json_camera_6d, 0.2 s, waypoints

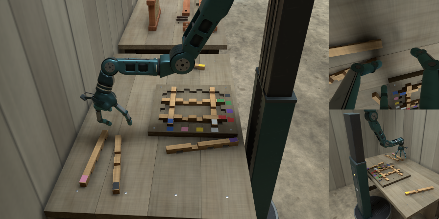R -215 45 1330, 15 72 67, 70 -56 45, 95, tips 0 -14 152, 66 38 153, -66 38 153. Base. Camera 890, -4 -80 -60
{"arm": {"position": [-0.215, 0.045, 1.330], "rotation": [-0.697, -0.407, 0.590, 0.702, -0.556, 0.446], "gripper": 0.095, "thumb": [0.000, -0.014, 0.152], "index": [0.066, 0.038, 0.153], "middle": [-0.066, 0.038, 0.153]}, "base": [0.000, 0.000, 0.000]}

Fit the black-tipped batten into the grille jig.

{"arm": {"position": [-0.212, 0.061, 1.310], "rotation": [-0.904, -0.230, 0.361, 0.414, -0.682, 0.603], "gripper": 0.095, "thumb": [0.000, -0.014, 0.152], "index": [0.067, 0.039, 0.153], "middle": [-0.067, 0.038, 0.153]}, "base": [0.000, 0.000, 0.000]}
